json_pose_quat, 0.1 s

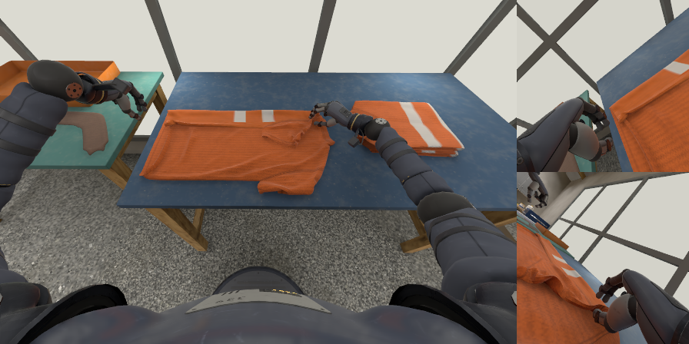R 716 -227 836, 48 52 -71, 47 52 71, 18, tips 15 31 124, 24 64 126, 6 64 125, -10 40 66, -21 39 59. L 607 375 953, 18 0 -98, -98 0 -18, 20, tips 15 -29 124, 24 -65 126, 7 -64 125, -10 -41 66, -21 -39 59. Base. Head 0 55. Camera 123 0 1316, 57 0 -82, 0 -100 0
{"right": {"position": [0.716, -0.227, 0.836], "rotation": [0.138, 0.333, 0.862, 0.357], "gripper": 0.018, "thumb": [0.015, 0.031, 0.124], "index": [0.024, 0.064, 0.126], "middle": [0.006, 0.064, 0.125], "ring": [-0.010, 0.040, 0.066], "little": [-0.021, 0.039, 0.059]}, "left": {"position": [0.607, 0.375, 0.953], "rotation": [0.064, -0.703, 0.706, -0.064], "gripper": 0.020, "thumb": [0.015, -0.029, 0.124], "index": [0.024, -0.065, 0.126], "middle": [0.007, -0.064, 0.125], "ring": [-0.010, -0.041, 0.066], "little": [-0.021, -0.039, 0.059]}, "base": [0.000, 0.000, 0.000], "head": [-0.001, 0.961]}

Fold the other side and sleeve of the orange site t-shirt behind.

{"right": {"position": [0.702, -0.243, 0.852], "rotation": [0.135, 0.351, 0.864, 0.334], "thumb": [0.015, 0.030, 0.124]}, "left": {"position": [0.606, 0.374, 0.953], "little": [-0.022, -0.039, 0.060]}}
